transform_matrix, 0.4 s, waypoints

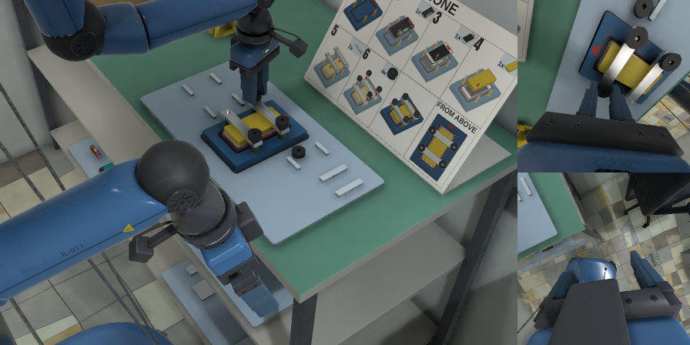R 368 -149 1025, 36 9 -93, 28 -96 2, 94. L 424 371 901, 0 0 -100, -66 -75 0, 24. Base. Camera 324 -647 1723, 8 69 -72, 100 -10 1
right matrix: 0.890 0.276 0.363 0.368 0.262 -0.961 0.086 -0.149 0.373 0.018 -0.928 1.025; gripper: 0.094
left matrix: 0.748 -0.664 0.001 0.424 -0.664 -0.748 0.002 0.371 -0.001 -0.002 -1.000 0.901; gripper: 0.024
base: 0.000 0.000 0.000

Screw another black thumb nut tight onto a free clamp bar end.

right matrix: 0.890 0.276 0.363 0.369 0.262 -0.961 0.087 -0.149 0.373 0.018 -0.928 1.025
left matrix: -0.107 -0.994 0.001 0.425 -0.994 0.107 0.000 0.371 -0.001 -0.001 -1.000 0.901; gripper: 0.018
